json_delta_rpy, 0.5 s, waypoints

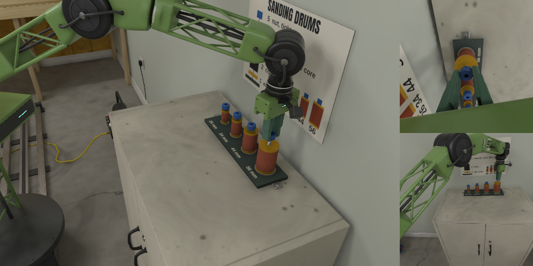R 1120 -75 124, -1 0 -100, -70 -72 1, 25. Base. Camera 1049 -810 656, -13 80 -59, 98 17 1

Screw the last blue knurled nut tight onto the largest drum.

{"arm": {"position": {"x": -0.3, "y": 1.4, "z": -3.6}, "rotation": {"roll": 0.1, "pitch": -0.1, "yaw": -0.1}, "grip": 0.14}, "base": {"forward": 0.1, "left": 0.0, "turn_left": 0.0}}
